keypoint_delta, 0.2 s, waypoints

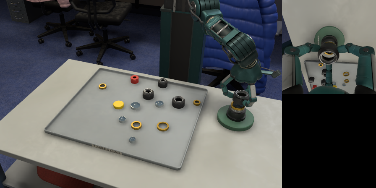R 338 658 840, 0 100 1, -73 1 -68, 49, tips 0 -35 143, 28 16 139, -27 16 138. Base. Camera 755, -1 60 80, 100 1 0

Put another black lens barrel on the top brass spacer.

R500503501490500489511500509t500509496i490494496m509495496 B500500500
